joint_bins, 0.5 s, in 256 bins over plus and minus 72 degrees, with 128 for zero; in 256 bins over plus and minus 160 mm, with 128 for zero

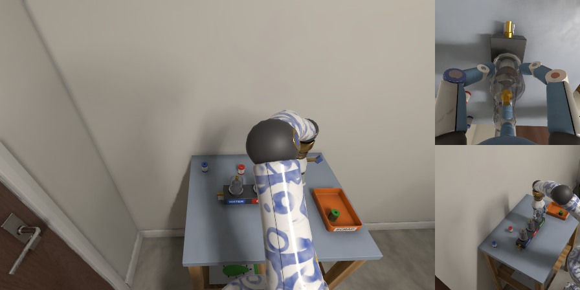R joints -14 45 -46 92 37 59 163, 544 -143 101, 0 1 -100, -90 45 0, 44, tips 0 -30 146, 24 15 146, -27 15 146. Torso joints 576. Base. Camera 24 149 749, 76 -2 -65, -3 -100 0

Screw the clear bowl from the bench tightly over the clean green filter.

128 128 129 128 127 128 125 95 128 107 135 150 141 137 104 143 139 128 128 128 128
